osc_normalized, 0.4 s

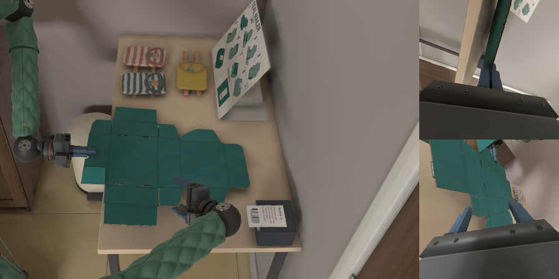R 802 -50 915, -51 74 -44, 7 55 83, 80. L 552 203 834, 99 -8 -7, 8 13 99, 2. Camera 679 -881 2097, 16 65 -74, 99 -14 8

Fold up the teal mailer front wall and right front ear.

[0.151, 0.000, -0.181, 0.110, 0.110, 0.076, -0.46, 0.004, 0.005, 0.000, 0.000, 0.000, 0.000, 1.00]
